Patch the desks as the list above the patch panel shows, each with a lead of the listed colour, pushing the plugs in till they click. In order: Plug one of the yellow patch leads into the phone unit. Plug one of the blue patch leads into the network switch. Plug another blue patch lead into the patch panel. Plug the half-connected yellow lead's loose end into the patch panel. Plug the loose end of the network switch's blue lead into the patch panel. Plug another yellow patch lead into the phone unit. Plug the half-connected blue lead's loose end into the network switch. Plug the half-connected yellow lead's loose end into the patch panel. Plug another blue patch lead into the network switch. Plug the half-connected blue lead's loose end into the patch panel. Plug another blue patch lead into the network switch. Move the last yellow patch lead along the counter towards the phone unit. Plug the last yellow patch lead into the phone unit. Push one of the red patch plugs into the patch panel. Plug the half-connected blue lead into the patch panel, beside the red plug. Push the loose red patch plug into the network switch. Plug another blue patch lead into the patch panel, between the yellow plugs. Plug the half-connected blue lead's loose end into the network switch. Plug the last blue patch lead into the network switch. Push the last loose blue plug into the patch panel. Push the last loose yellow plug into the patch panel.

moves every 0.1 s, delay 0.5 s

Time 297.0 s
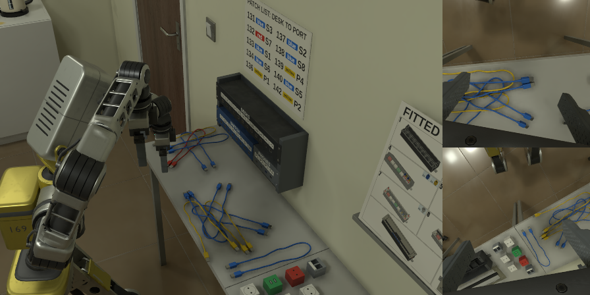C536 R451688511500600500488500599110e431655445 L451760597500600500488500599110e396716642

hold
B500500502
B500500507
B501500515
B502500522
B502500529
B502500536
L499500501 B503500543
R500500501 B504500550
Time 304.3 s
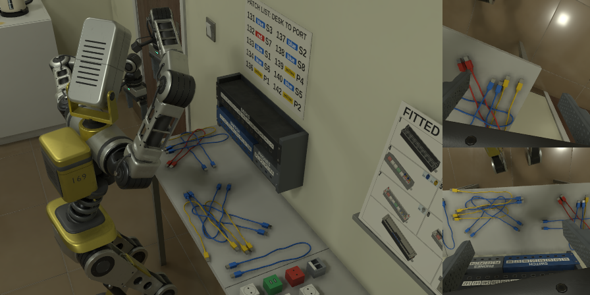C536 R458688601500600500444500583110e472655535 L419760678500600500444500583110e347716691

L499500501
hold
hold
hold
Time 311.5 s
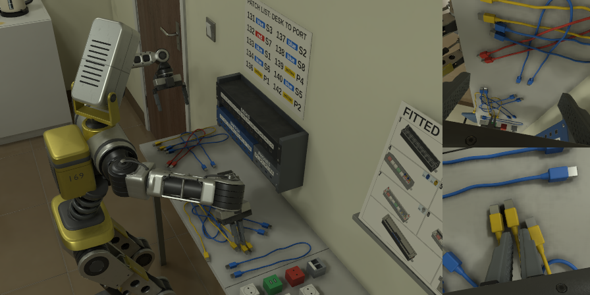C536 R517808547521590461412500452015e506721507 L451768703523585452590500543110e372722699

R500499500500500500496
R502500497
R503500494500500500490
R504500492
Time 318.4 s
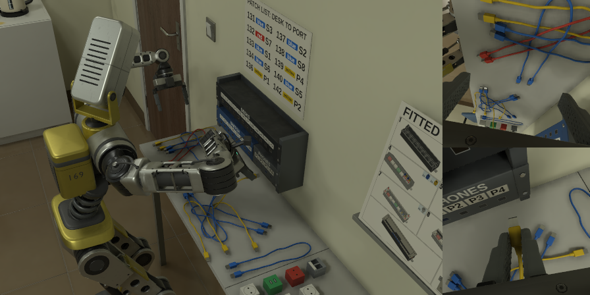C536 R529762579560577521533499406014e499699499 L451768703523585452590500543110e372721699

hold
hold
hold
R502500501
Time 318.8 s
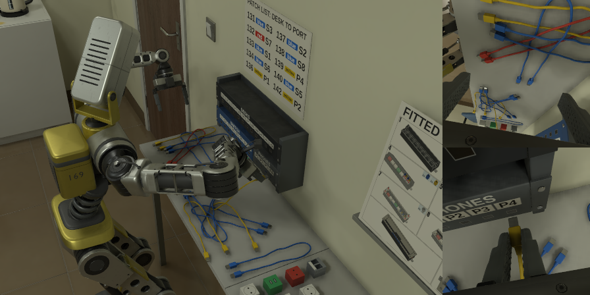C536 R535768583558577527542500409014e501703499 L451768703523585452590500543110e372721699

R505500503500499500500
R506500504
R506500503
R507500503
R508500504
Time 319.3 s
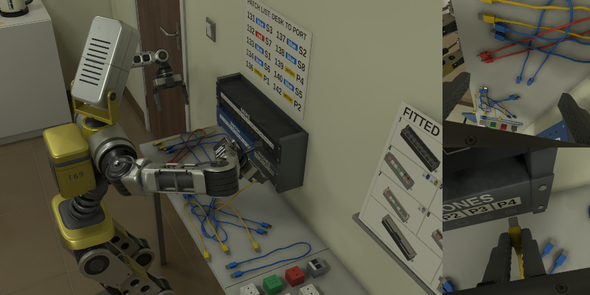C536 R536769583558577527542500409014e501703501 L451768703523585452590500543110e372721699

R510499505
R511500505
R512500505
R512500505
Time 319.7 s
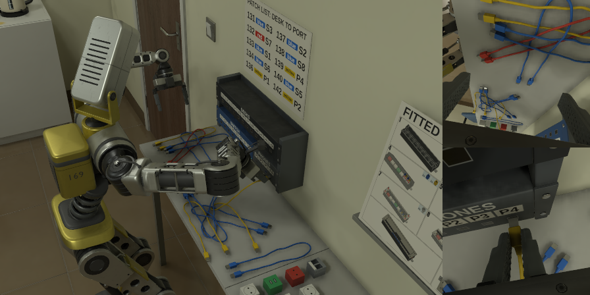C536 R538769585558577528543500410014e502703501 L451768703523585452590500543110e372721699

R510500504
hold
R506500503
R504500501
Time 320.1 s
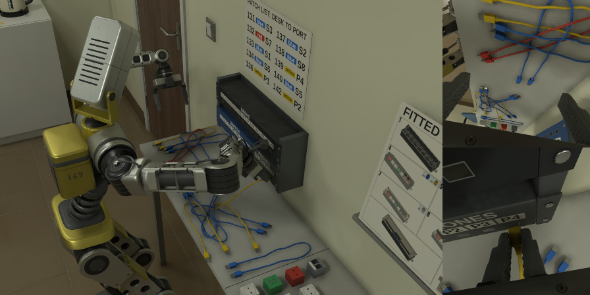C536 R540769586557578527543500410014e502703503 L451768702523585452590500543110e372721699

R503500501
hold
hold
R500500500500500500500
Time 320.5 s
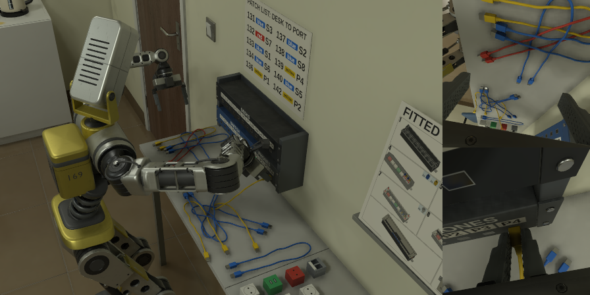C536 R541769586556578527543500410014e502703504 L451768702523585452590499543110e372721699

hold
hold
hold
R501500500500500500510 L504503492500500500460
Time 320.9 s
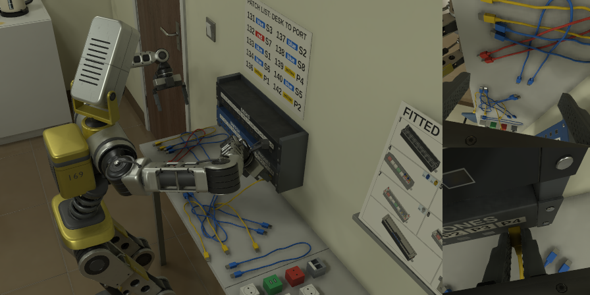C536 R541769586557577527543500410014e502703503 L451768703523585452590500543110e372721699

R500500500500500500509 L509505483500500500460
R499495499 L515508472500500500460
R496489498500500499500 L519511465500500500460
R493484495500502500500 L522513460502501501460
R491482490499504503504 L523514457505503503500
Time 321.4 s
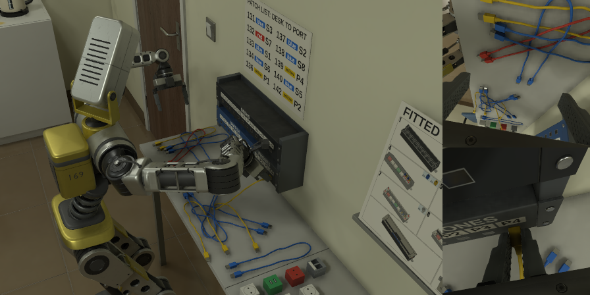C536 R541769586557577527543500410014e502703503 L451768703523585452590500543110e372721699

R491484485498508506500 L522514457510507504500e531500501
R491488480496512509500 L521515459514510505500e538496500
R494496476496516512500 L521515462518512506500
R497503473496519515500 L521515463521514506500
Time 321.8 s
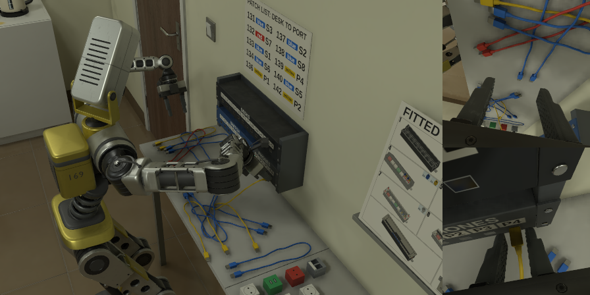C536 R540767586558577527543500410024e502702502 L457772692523585452590500543039e374722700

R498505473497520516500 L522513463522514505500
R497506474498520517500 L521514463523514504500
R497506474500521517500e498501495 L522513464523515503500
R497506474501521516500e497501492 L522512464523515501500
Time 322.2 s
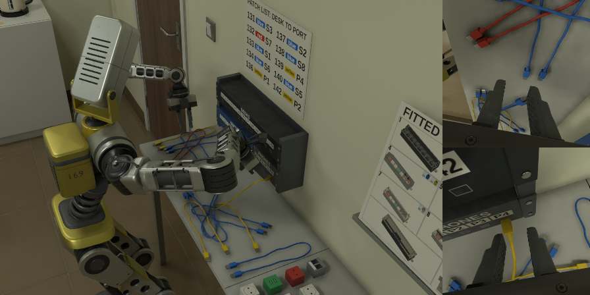C536 R536760579554582519533500405028e500698499 L467778673514592463594500534028e387722700

R497505475502521516500 L523512464523515500500
R496506476503521516500 L524511464523515499500
R497506476504520516500 L525511463523515497500e549498448
R497505476506520516500 L525511463523515496500e543501444
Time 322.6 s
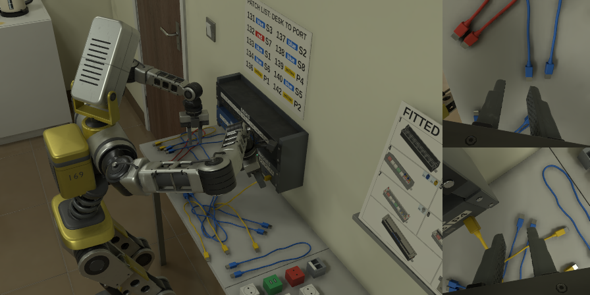C536 R535762567533595500500500400028e499699497 L477785656500600497599500511028e418720691

R497504477507521515500 L525511464522514495500e537503441
R498504479508521514540 L523512466520513494524
R498503480509520513540 L519514472515511495500
R498503479510520513540 L514516479511508496500
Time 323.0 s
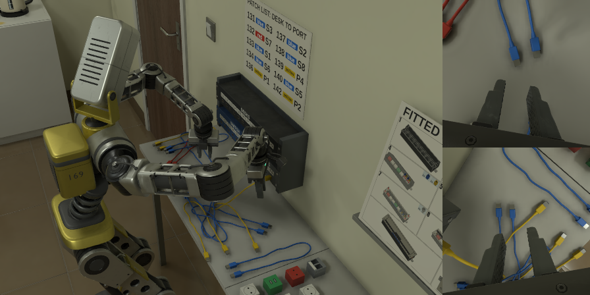C536 R533765557512599497472500404028e497701494 L486790642502596527600500491028e437720678

R499503479511520512536 L508515488507505497500
R500503480512520511500 L503513494
R500503482512519509500 L501508498
R501502484511517507500
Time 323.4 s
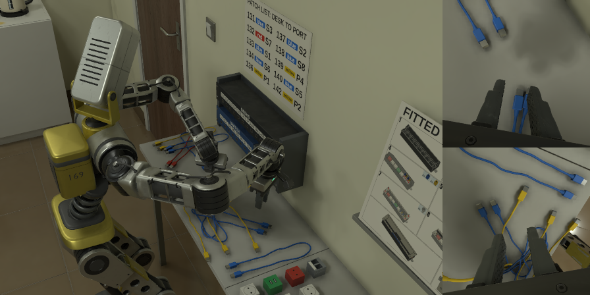C536 R532766547489599507444500417033e494705486 L497794627517582555596500470043e453721653

R501502487509514506500 L500500500500501500500
R501501491507510504500
R500501496504505502500
hold
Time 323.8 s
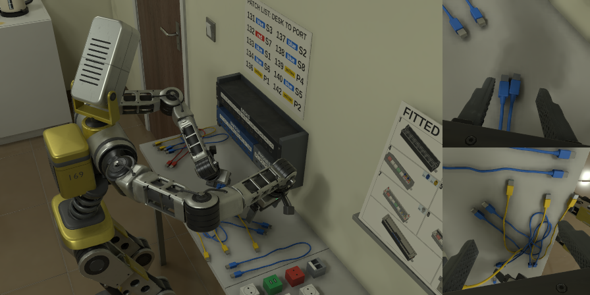C536 R532768538477593529422500437100e489711477 L501801621525574563593500463052e456726642

R500500500
hold
L499500499500500500460
L497500493502499499460
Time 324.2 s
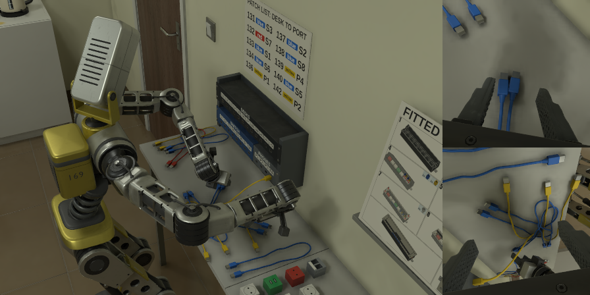C536 R532768532477585546410500455100e483715471 L501801620525574562593500462052e456727642

L495500486505499498469
L495504485506499498500
L496509489505499498500
L499514497503499499500
L501517503
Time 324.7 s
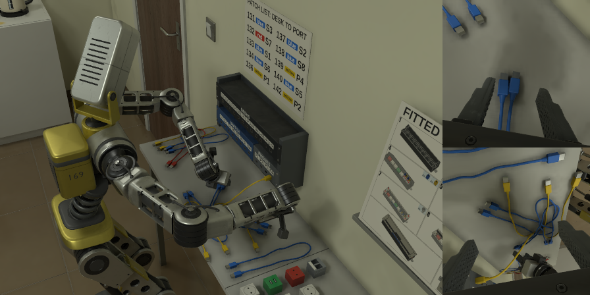C536 R532769532477585548410500457100e483716470 L501801620525574562593500462025e456727641

L502515504e497515502
L501510503e497514504
hold
L500501501500500500531
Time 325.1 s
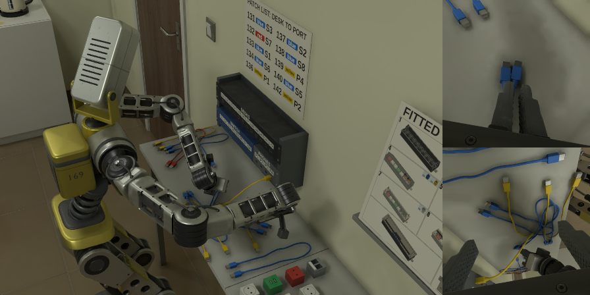C536 R532769532477585548410500457100e483716470 L499803615526569568593500464009e457730634

hold
hold
hold
hold
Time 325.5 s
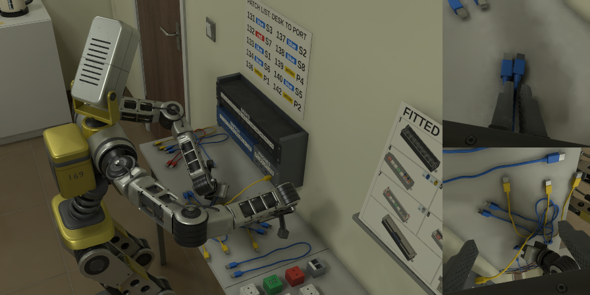C536 R532769532477585548410500456100e483716471 L500809616526568569593501464009e456736634

hold
L501500501500500499496
L502500504
L503500508500500500495
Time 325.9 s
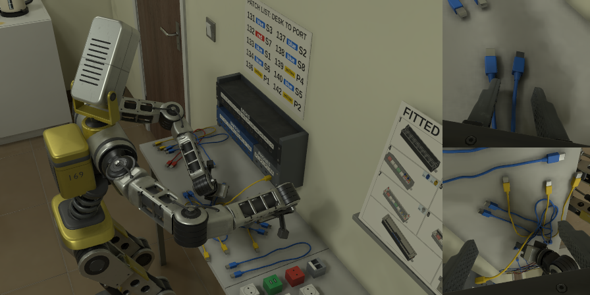C536 R532769532477585548410500456100e483716470 L500809616526568569593501464040e456736634

L504501511
L505501512500500500494
L505500512
L504500510
L502500506
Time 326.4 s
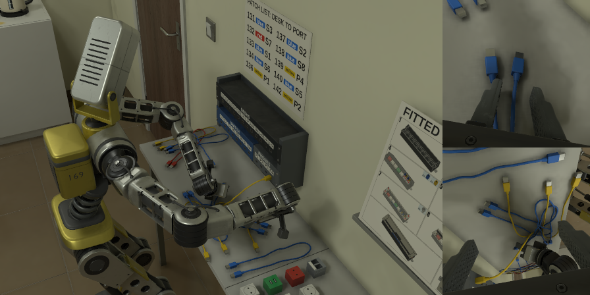C536 R532769532477585548410500456100e483716470 L500809617526568569593500464031e456736635

hold
hold
L500500500500500500476
hold
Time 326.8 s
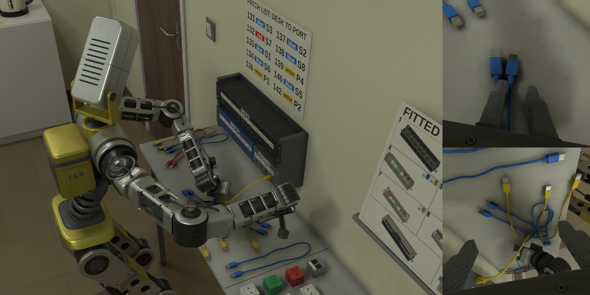C536 R532769532477585548410500456100e483716470 L502809622526568569593500464025e455735638

hold
hold
hold
hold
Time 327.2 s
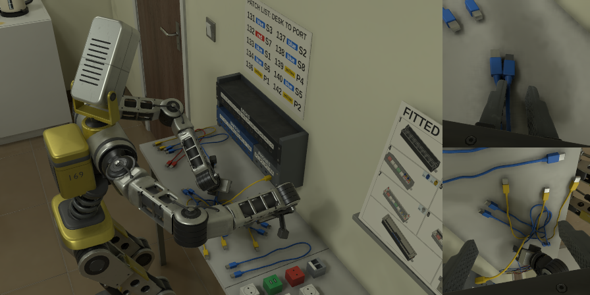C536 R532769532477585548410500456100e483716470 L502809623526568569593500464025e455735638

L500501500500500500522
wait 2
L500500500
L500497500500500500518
L499492499
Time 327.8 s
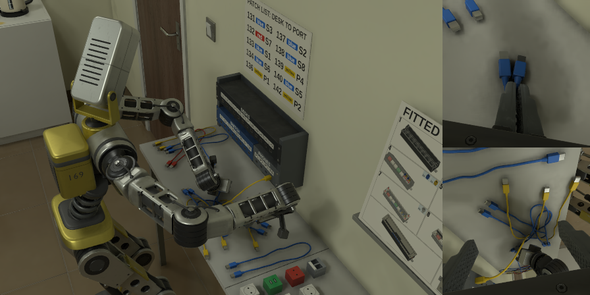C536 R532769532477585548410500456100e483716470 L502809623526568569593500464004e455735638

L499488497
L498484494
L498484493
L498486494
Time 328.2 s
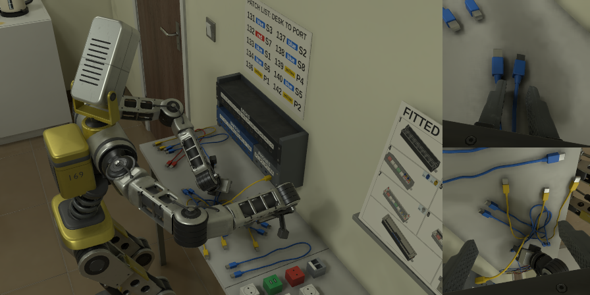C536 R532769532477585548410500456100e483716470 L502809623526568569593500464026e455735638

L498491495
hold
hold
hold
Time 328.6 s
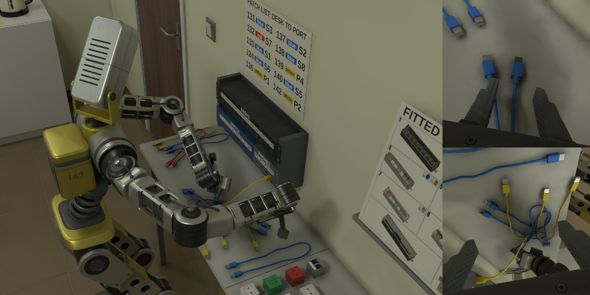C536 R532769532477585548410500456100e483716470 L502805622526568569593500464044e456732639

L503501508499498502482
L507503515498497503500
L509508521498497503500
L508514522498497503500
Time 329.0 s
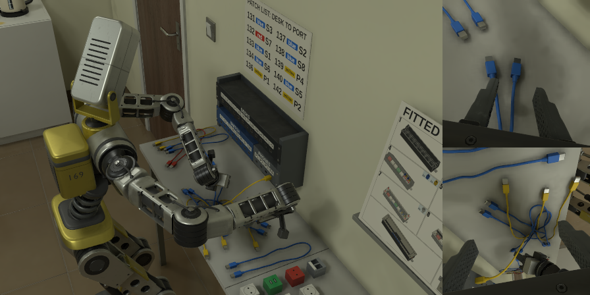C536 R532769532477585548410500456100e483716470 L501800620526568569593500464044e456730639

L506518518
L503518510
L501514505
L501510503
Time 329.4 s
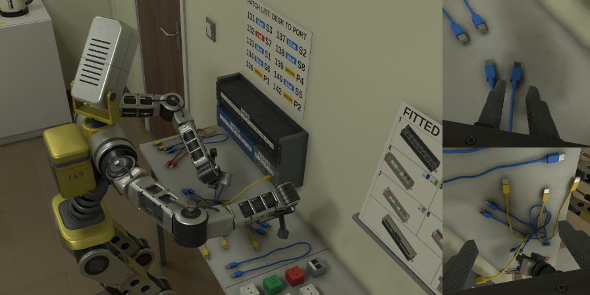C536 R532769532477585548410500456100e483716470 L503801624522570568594502467026e455731641

hold
hold
L500500499
L500500499499500500474
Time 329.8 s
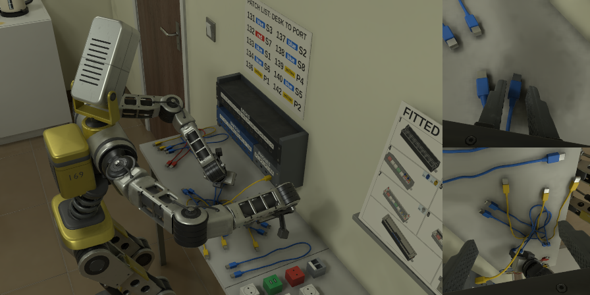C536 R532769532477585548410500456100e483716470 L505808630519571568595504469026e455734643

hold
hold
hold
hold
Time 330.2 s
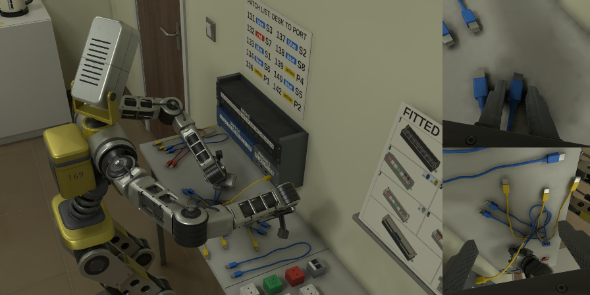C536 R532769532477585548410500457100e483716470 L505810631519571568595504469026e454736642

hold
L500494500
L500486498
L501477496500504500500e502480505
L503469493501508500500
L505462491500514500500
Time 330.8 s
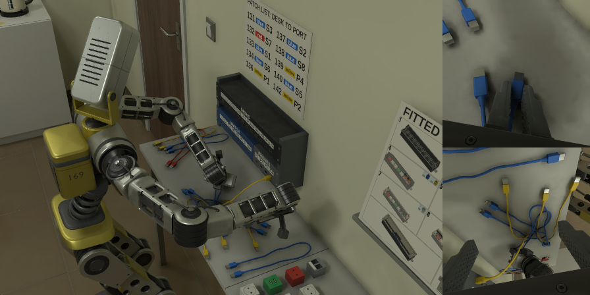C536 R532769532477585548410500456100e483716470 L505810631519572567595504469014e454736643

L507457489500519499500
L509454488500523499500
L511453486499526499500
L511453485499527499500
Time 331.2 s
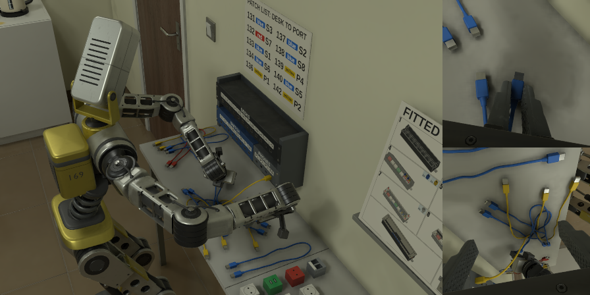C536 R532769532477585548410500456100e483716470 L505805630521572567594503467014e455732644

L511456486499526499500
L511466489499522499500
L511478493499518499500e490483512
L511492497500512500500
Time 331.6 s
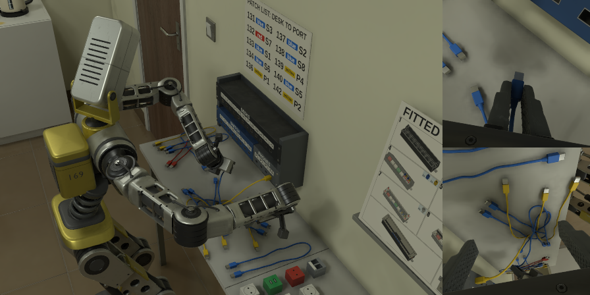C536 R532769532477585548410500456100e483716471 L508787625539571559582503443014e454718650

L511503501500506500500
L509510503
L507510503500501500500
hold
